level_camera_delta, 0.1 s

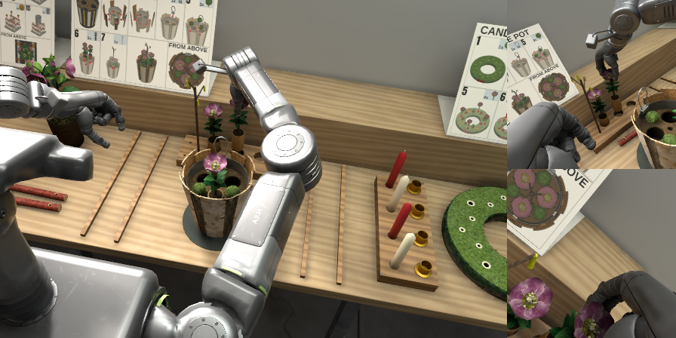R 4 720 910, 0 100 0, 11 0 99, 30, tips 15 24 124, 24 69 125, 6 67 125, -10 41 59, -22 41 53. L -264 619 668, 39 92 -3, -44 16 -88, 22, tips 15 -21 124, 15 -72 125, 6 -43 74, -10 -41 66, -21 -39 59. Base. Camera 1796, 4 73 68, 100 -6 0

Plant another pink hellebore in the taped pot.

R499494498500500500485t500504499i500497500m500499499r500499500l500499500 L500500500500500500499t500500500i500500500m500500500r500500500l500500500 B500500500
